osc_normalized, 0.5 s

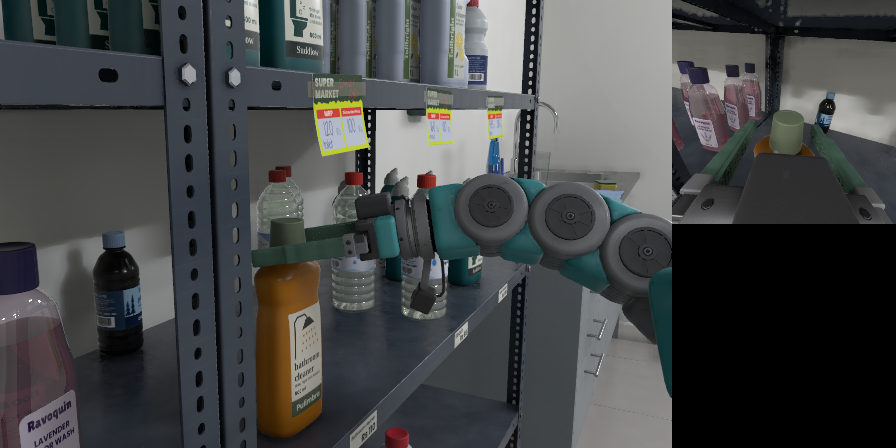R 425 108 1077, 93 33 -17, 34 -94 0, 80. Camera 43 653 1224, 48 -86 -18, -87 -49 0

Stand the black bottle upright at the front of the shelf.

[-0.270, -0.102, 0.060, 0.000, 0.000, 0.000, -1.00]
